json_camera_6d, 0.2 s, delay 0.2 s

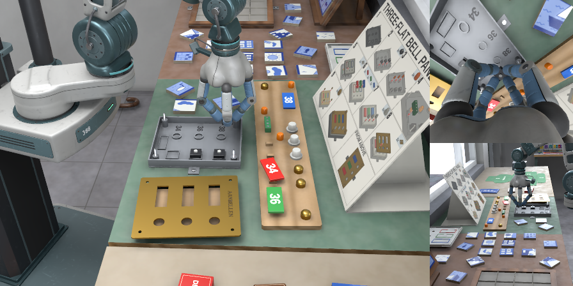R 28 -64 1194, 4 80 59, 100 -2 -3, 18, tips 0 -19 156, 17 0 157, 0 18 157, -20 0 157. Base. Camera 725, -3 -80 -59
{"arm": {"position": [0.028, -0.064, 1.194], "rotation": [0.012, -0.595, 0.803, 0.999, -0.022, -0.032], "gripper": 0.018, "thumb": [0.000, -0.019, 0.156], "index": [0.017, 0.000, 0.157], "middle": [0.000, 0.018, 0.157], "ring": [-0.020, 0.000, 0.157]}, "base": [0.000, 0.000, 0.000]}

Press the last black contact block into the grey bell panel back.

{"arm": {"position": [-0.068, -0.025, 1.160], "rotation": [0.049, -0.596, 0.802, 0.998, 0.006, -0.056], "gripper": 0.003, "thumb": [0.000, -0.011, 0.152], "index": [0.001, 0.000, 0.148], "middle": [0.000, 0.003, 0.149], "ring": [-0.005, 0.000, 0.149]}, "base": [0.000, 0.000, 0.000]}
